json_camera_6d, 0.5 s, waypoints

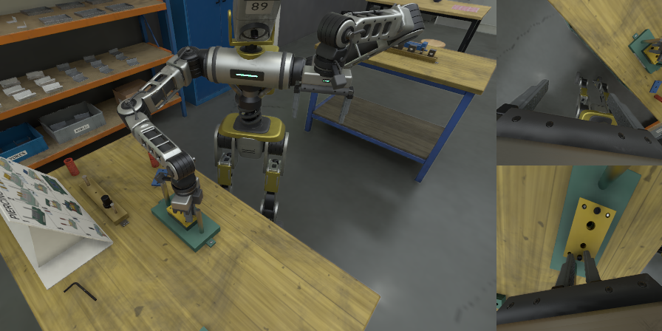R -182 157 873, -2 74 67, 17 -66 74, 18. L 184 -132 728, -1 74 67, -98 -13 13, 110. Base. Camera 776, 1 -74 -67
{"right": {"position": [-0.182, 0.157, 0.873], "rotation": [-0.986, -0.122, 0.114, 0.167, -0.656, 0.736], "gripper": 0.018}, "left": {"position": [0.184, -0.132, 0.728], "rotation": [-0.186, 0.655, -0.733, -0.982, -0.135, 0.129], "gripper": 0.110}, "base": [0.000, 0.000, 0.000]}

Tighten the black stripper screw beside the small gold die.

{"right": {"position": [-0.182, 0.156, 0.872], "rotation": [-0.633, 0.511, -0.581, -0.774, -0.429, 0.466], "gripper": 0.018}, "left": {"position": [0.184, -0.132, 0.728], "rotation": [-0.186, 0.655, -0.733, -0.982, -0.135, 0.129], "gripper": 0.110}, "base": [0.000, 0.000, 0.000]}
